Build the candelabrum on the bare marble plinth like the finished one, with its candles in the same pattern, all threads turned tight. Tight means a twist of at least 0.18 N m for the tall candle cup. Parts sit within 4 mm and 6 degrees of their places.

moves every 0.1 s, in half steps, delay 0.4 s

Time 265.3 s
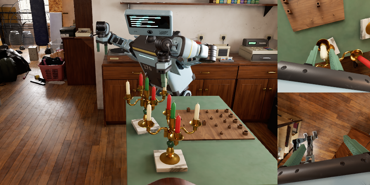C522 R426615759500600499437501578110e434596826 L537610562507600493461497408032e599576599

hold
hold
L514498493
L530494487
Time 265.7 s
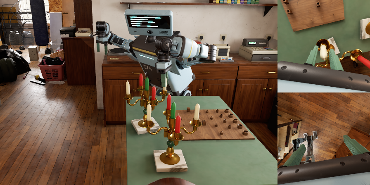C522 R426615759500600499437501578110e434596826 L537610562507600493461496408032e599576600

L549488484e529504507
L564484484e539498515
L573482495e549500520
L579482510e556508523
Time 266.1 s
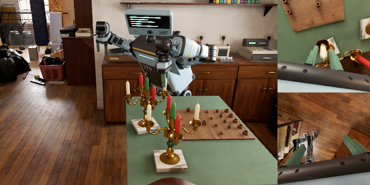C522 R426615759500600499437501578110e434596826 L538610562507600493461496408032e600577600

L574482521e556514523
L564486525e549520520
L558486526e542514520
L554488524e541504526
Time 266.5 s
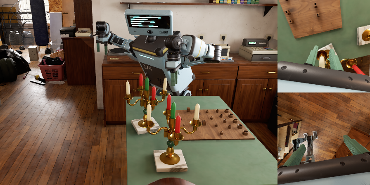C522 R426615759500600499437501578110e434596826 L551607559507600493461496408032e608577603

L550486522e537490531
L537490516e525488524
L521494510e514494514
L509498503e506496506
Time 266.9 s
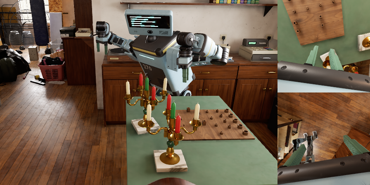C522 R426615759500600499437501578110e434596826 L566603564507600493461496408032e620581608

hold
hold
hold
hold
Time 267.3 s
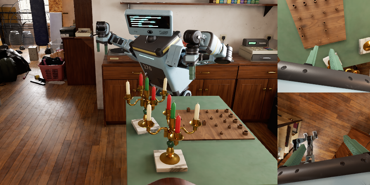C522 R426615759500600499437501578110e434596826 L574601568507600493461496408032e626580613

hold
hold
hold
hold
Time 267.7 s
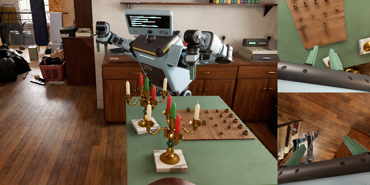C522 R426615759500600499437501578110e434596826 L574601568507600493461496408032e626580613

hold
hold
hold
hold
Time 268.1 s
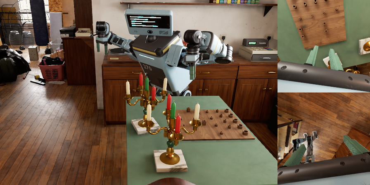C522 R426615759500600499437501578110e434596826 L574601568507600493461496408032e626580613

hold
hold
hold
hold
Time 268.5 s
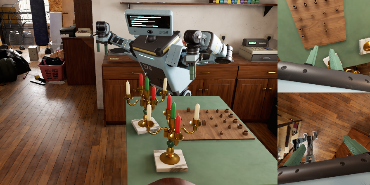C522 R426615759500600499437501578110e434596826 L574601568507600493461496408032e626580613

done
